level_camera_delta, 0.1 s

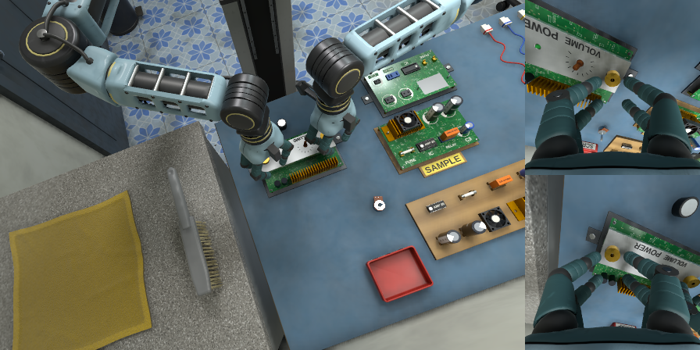R -72 602 241, 5 100 -6, 75 0 67, 29, tips 19 -23 131, 19 23 131, -19 22 131, -19 -22 131. L 68 602 290, 5 100 -6, 74 0 67, 28, tips 19 22 131, 19 -22 131, -19 -22 131, -19 22 131. Base. Camera 660, -14 93 33, 99 14 0

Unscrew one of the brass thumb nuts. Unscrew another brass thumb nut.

R500506500500500500501t500500500i500500500m500500500r500500500 L500506501500500500501t500500499i500500500m500500500r500500500 B500500500
